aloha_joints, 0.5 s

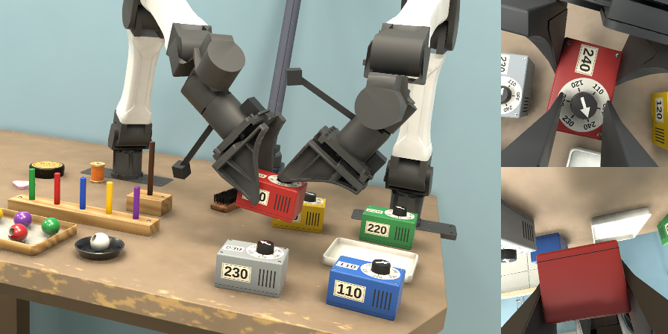R joints 43 20 96 24 58 -31, 362 78 102, 4 76 -64, -100 7 1, 60. L joints 8 7 106 62 55 100, 362 120 142, -1 -58 -81, -100 1 0, 40. Camera 1200 283 348, -94 -25 -23, -28 96 9
[0.147, 0.116, 1.851, 1.078, 0.955, 1.742, 0.53, 0.750, 0.350, 1.667, 0.415, 1.014, -0.538, 0.80]

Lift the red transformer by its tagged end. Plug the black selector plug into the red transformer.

[0.071, 0.181, 1.692, 1.214, 0.980, 1.638, 0.53, 0.810, 0.388, 1.639, 0.362, 1.050, -0.480, 0.65]
